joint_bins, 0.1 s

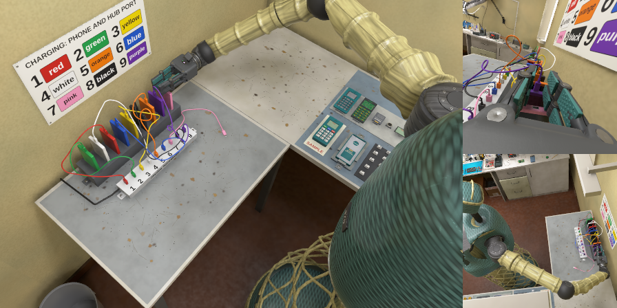R joints 82 57 54 69 34 -64 44, 834 -409 181, 41 91 -5, 91 -41 1, 24. Torso joints 807. Camera 382 350 1117, 11 -52 -84, -94 -32 7

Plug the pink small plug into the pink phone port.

135 133 126 133 125 129 132 55 128
